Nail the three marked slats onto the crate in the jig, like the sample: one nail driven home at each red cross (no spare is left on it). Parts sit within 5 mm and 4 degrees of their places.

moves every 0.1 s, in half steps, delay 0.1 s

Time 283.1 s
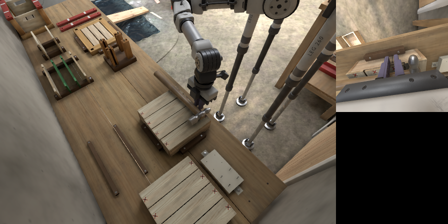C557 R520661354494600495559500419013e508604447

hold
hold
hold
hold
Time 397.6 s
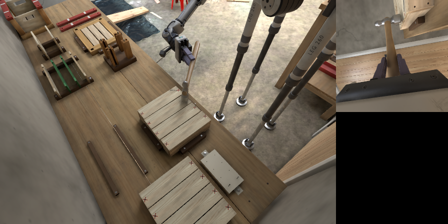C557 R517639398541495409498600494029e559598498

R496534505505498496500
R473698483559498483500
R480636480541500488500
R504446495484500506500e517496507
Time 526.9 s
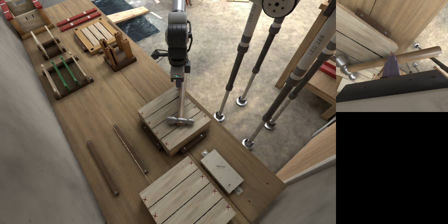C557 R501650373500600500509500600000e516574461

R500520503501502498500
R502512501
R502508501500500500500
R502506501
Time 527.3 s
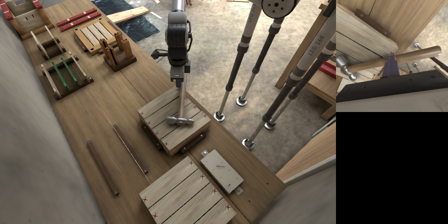C557 R501649373500600500510500599000e516573462

hold
hold
hold
hold
R500498500
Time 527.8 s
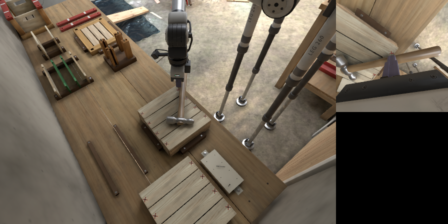C557 R501649373500600500510500600000e516573462

R502490501
R508482499
R517480497
R514488498
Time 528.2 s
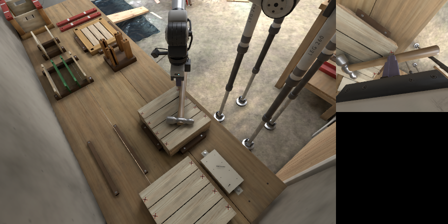C557 R502647373500600500510500600000e517572462

hold
hold
R500500500
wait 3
R473500513
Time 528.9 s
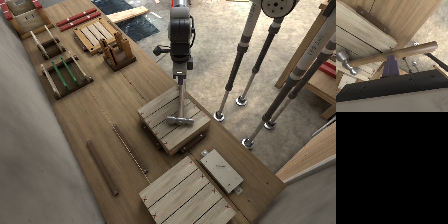C557 R504646373500600500510500600000e517571462

R444502526e509514521
R429506533
R435514529
R460534518
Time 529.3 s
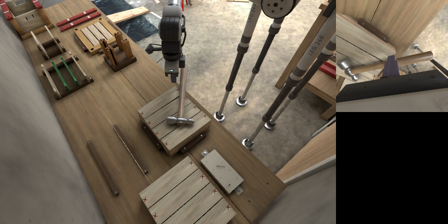C557 R495646377500600500510500600000e518573464

R484552508499500502500
R497560500
R501554498
R502534497
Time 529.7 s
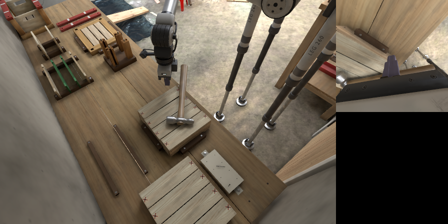C557 R489655380500600500510500600000e518578465

R504512495
R504502495
R505500494
R505500494
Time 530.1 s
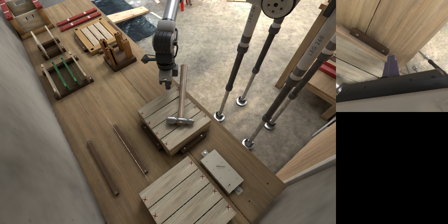C557 R490659379500600500510500600000e517580464

R505500494
hold
hold
hold
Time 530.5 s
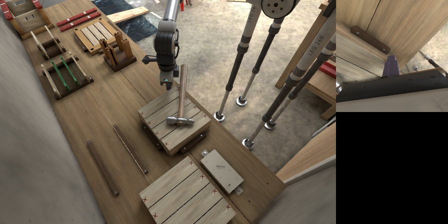C557 R491659378500600500510500600000e516580463

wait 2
R494488508
R491472516
R493444520
R501428516e517470517
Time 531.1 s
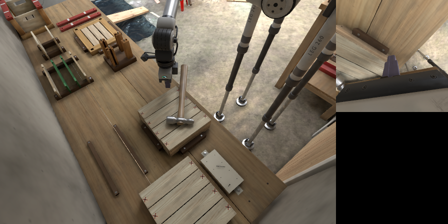C557 R490655380500600500510500600000e517578465

R501446508e509506514
Re500554510
R500500500e497578508
hold
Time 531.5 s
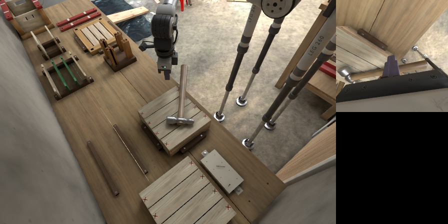C557 R490647381500600500509500600000e519580468

hold
hold
hold
hold
R502494501499498502540
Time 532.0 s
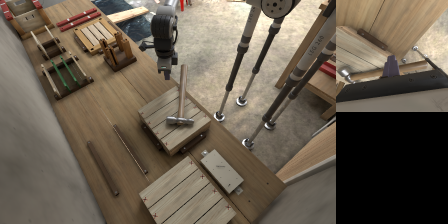C557 R490647381500600500510500600000e519586468

R504474505495488506540
R509464509489476512540
R509474509487470515540
R510492507486468517532e532634531
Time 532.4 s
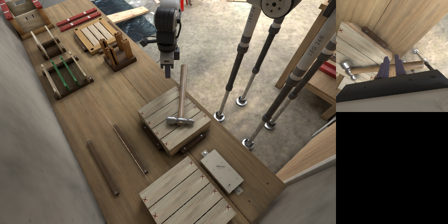C557 R491642383495600494498506600023e522584471

R509500504486468517500e534702507
R510504503484468518500
R509500504486468519500
R512500504487468518500
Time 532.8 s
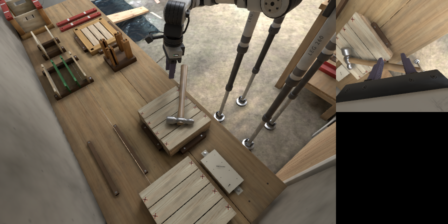C557 R493641383485597482475514596048e529611476

R510500503486468517500
R510502503486466517500
R512500504486466517500
R513498502486468517500
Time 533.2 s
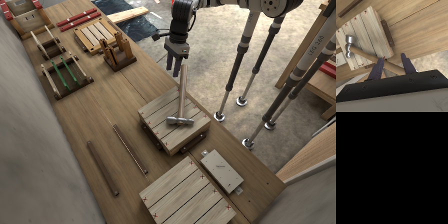C557 R495642384479592468451519585048e539616482

R513500502484468518500
R512500504486468519500
R512500504487468518500
R513498502486468517500
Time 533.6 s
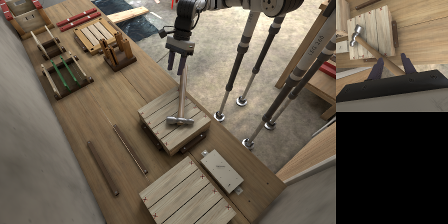C557 R497641385476585453431519570048e550623487

R513500502486468517500
R515498503486466517500
R515498503486466517500
R515498503486468517500
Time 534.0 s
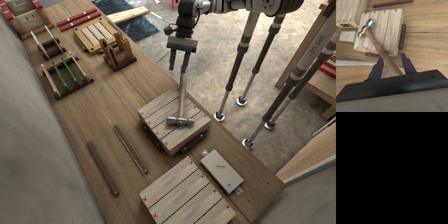C557 R500641385479577440415516550048e561629489

R515500503486468519500e545538493
R516498504486468519500
R516498504486466517500e535548479
R516498504487468515500e530562462
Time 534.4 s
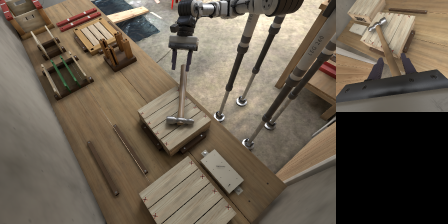C557 R504641386485568428404508528048e570637488

R512500504488472513500e521566454
R510500503492480511500e515554459
R506500502495490506500e505528476
hold
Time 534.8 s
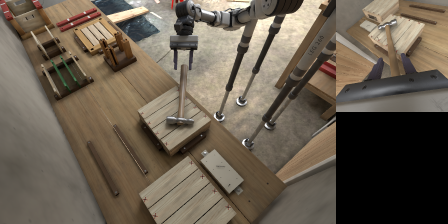C557 R506640387493561421401501510048e575648480

hold
hold
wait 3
Re499506492
Re499522474
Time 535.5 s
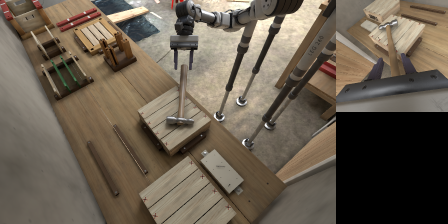C557 R506640387493561421400501510048e575650479

Re496538458
Re495544449
Re493542445
R498500499e493538445
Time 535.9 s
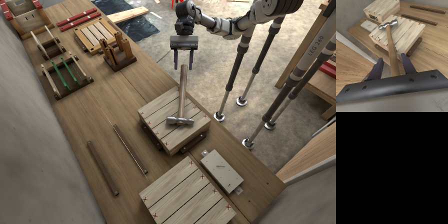C557 R506640387493561421400501510048e575656472

R500520490e503544438
R499548477e518542441
R499562474e528532458
R499556477e526524464
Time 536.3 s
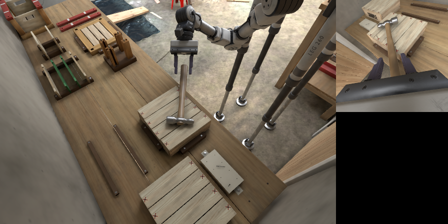C557 R506646384493561421400501510048e576664461

R500546480e520516472
R500536483503500500500e514512481
R500524490
hold
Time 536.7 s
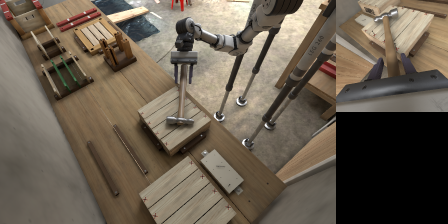C557 R506655380493561421400501510048e581669455

hold
R500498500500500500460
R500500500500500500460
R500500500500500500460
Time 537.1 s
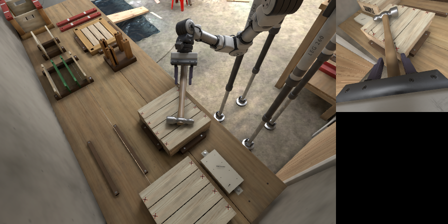C557 R506656380493561421400501510046e581669455

R500500500500500500462
hold
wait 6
Re500510476
Re500518458
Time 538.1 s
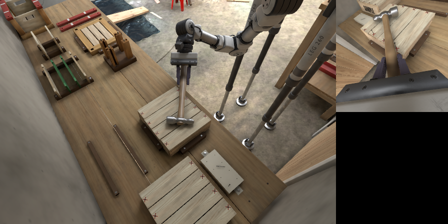C557 R506656380493562421400501510030e581669455

Re501520451
R503494500
R508480499e495496511
R514458498e482480539
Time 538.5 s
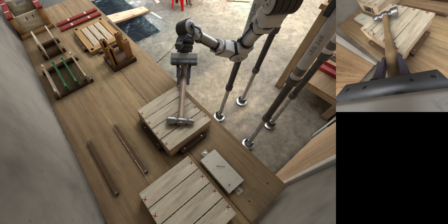C557 R506656380493562422400501510030e581672447

R514430498e463472548
R513410502491498496500
R515408506491498486500
R519424508490500476500
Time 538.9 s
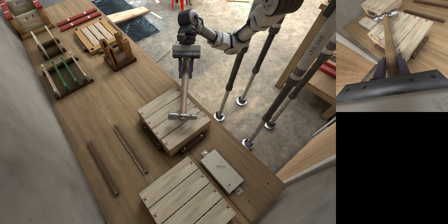C557 R509644380494563423400502509030e573666457

R519458511489500467500
R517482514487500463500
R516492516488500462500
R517492514487500463500e510500503
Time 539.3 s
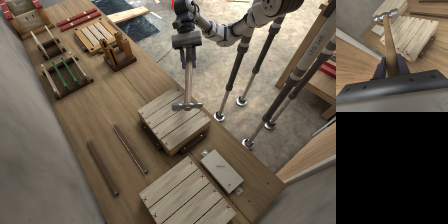C557 R513634382508559420403524508030e566660464

R517492514487500463500e514494515
R516492516488500462500e515490521
R516492516490500463500e512496514
R517490514488500462500
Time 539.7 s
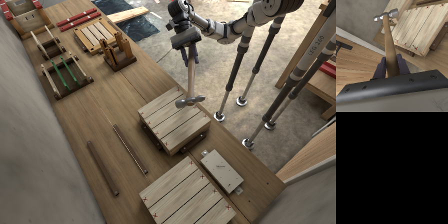C557 R516633386523551417413549506030e567658467

R516490516488500462500
R516490516488500462500
R516488516487500463500
R516488516487500463500e518522476
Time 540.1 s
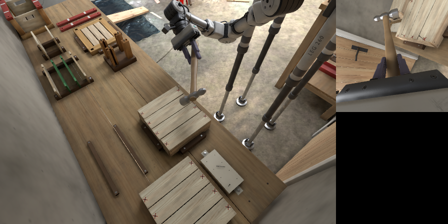C557 R519631389536539415430571503030e569658468

R516488516487498463500e516522474
R514490515488498462500
R513490517488498462500
R513488517488500462500
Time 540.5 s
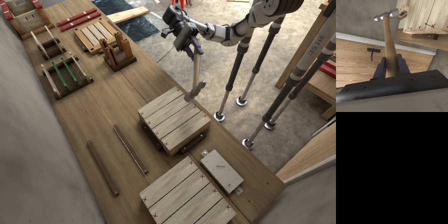C557 R522629392545523413451587498030e572661465

R513486517487500463500e525522476
R513488517487500463500e526526467
R513488517487498463500e526530460
R512488514489498465500e525528459
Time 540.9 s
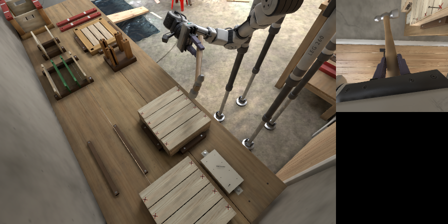C557 R525628396548506413477597493030e577664461

R509490511489500470500
R506492509491500479500
hold
R502496501
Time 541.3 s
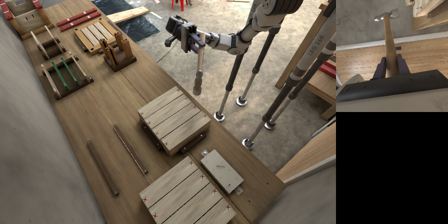C557 R527626398548492413498599490030e581668456

R502498501492500501500
hold
R500498500
hold
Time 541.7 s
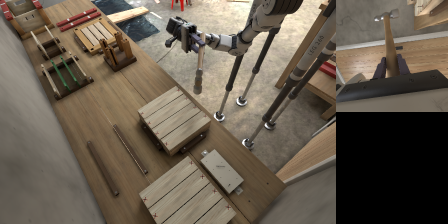C557 R527626399548490413499599488030e581669455

hold
hold
R513450499472500505500
R517432497462498505500
R491556486508498499500
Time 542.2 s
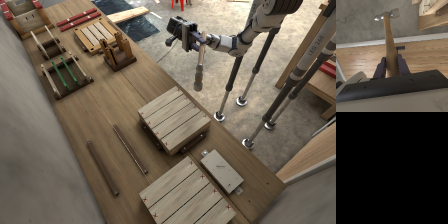C557 R528620398549482414497598478030e581669454

R458694480564500490500
R472624485543500492500
R510450497482500504500e501498506
R534352505451502509500
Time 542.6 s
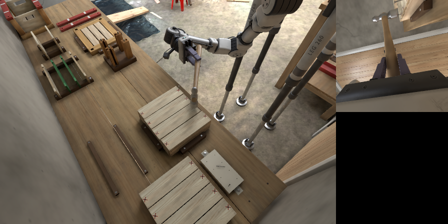C557 R524639395549496413502600496030e581669453

R533358516447502509500
R498514506498500499500
R459678488559500490500e494490518
R466650485551500490500e494492515
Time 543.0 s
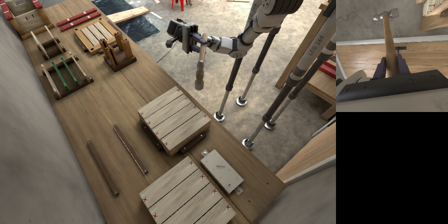C557 R527629396549488414499599485030e582670452

R503482492492500501500e497500500
R529368501457500508500e502502497
R537336514445500512500e501502496
R512458511483500503500e503502492
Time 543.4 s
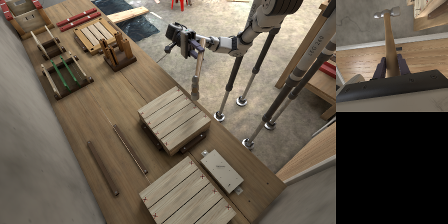C557 R527626395549485414498598482030e581669454

R471630492542502493500e500498503
R458686482563500488500e493494513
R488550489515500496500e496500499
R520404497464500506500e503506490
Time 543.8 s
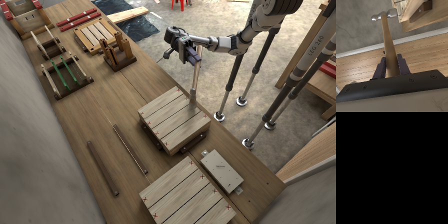C557 R523642394549499413501600500031e581668456

R536338509447502511500e501504491
R526398516455500507500e505510479
R487568501515500496500e503504490
R457692484563500488500e493494510
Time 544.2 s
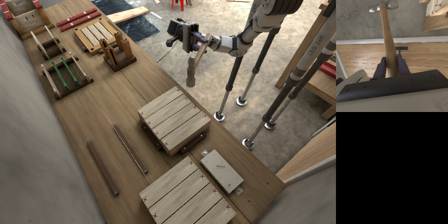C557 R528622396549481415497597476030e582669454

R476606485537500492500e491494509
R509446494480500503500e497500498
R522396496463500508500e501504491
R516426499469500505500e501502496
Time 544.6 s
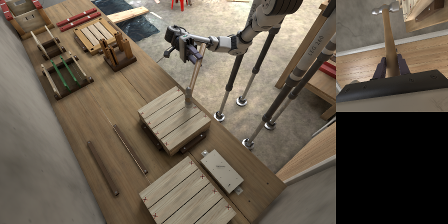C557 R525633393549493413500600492030e581668456

R506468499484500501500
hold
hold
hold
hold
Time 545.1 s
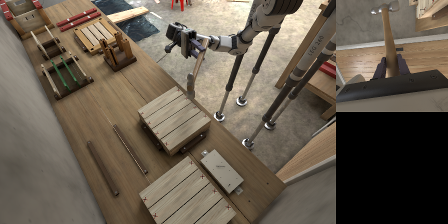C557 R526628393549487414499599485030e581668456

R516446522476486512500
R526426539470472521500
R492552521516476509500
R451694492565490492500e468466544
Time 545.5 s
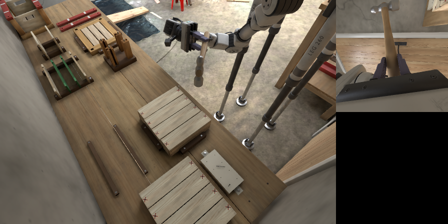C557 R529619397560484422493596474030e577666458

R466626485543500492500e484454563
R511450495482500504500e497448569
R534350507451502509500e509468546
R532360518447500509500e510496507
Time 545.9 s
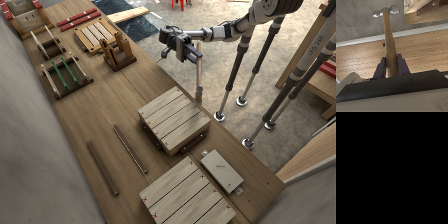C557 R526632395561496421495599491030e573658470

R486530505504502498500e496494505
R449684488563502488500
R468624487543500492500e474460536
R509458494485500504500e496482516
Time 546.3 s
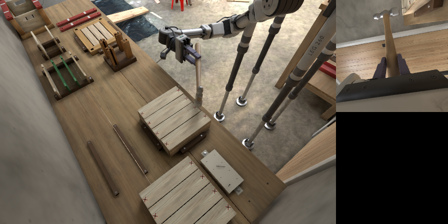C557 R522643395561503421498600502032e572654473

R521400495470502508500e508500503
R512422501472500505500e503510490
R499466502483500500500e498510489
Re500506493
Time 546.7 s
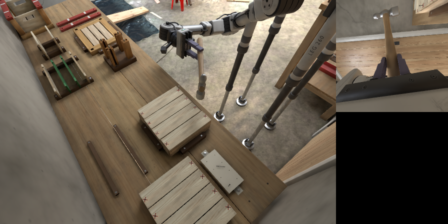C557 R525628395561492421494599485030e571652476

hold
hold
hold
hold
Re496482516
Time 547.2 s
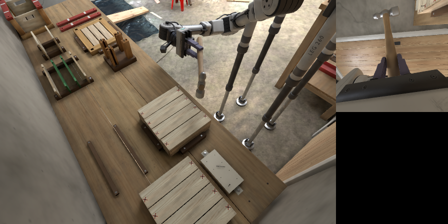C557 R524628395561492421494599485030e571652475

Re491456540
R502498501496500499500e487440549
Re486436547
Re482432542
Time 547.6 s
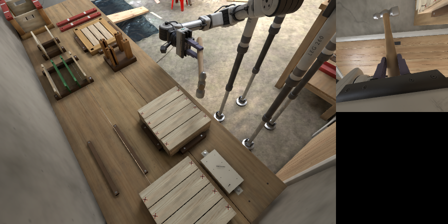C557 R524628395561491421495599485030e569644482

Re480432538
Re478432534
Re476430530
Re475428524
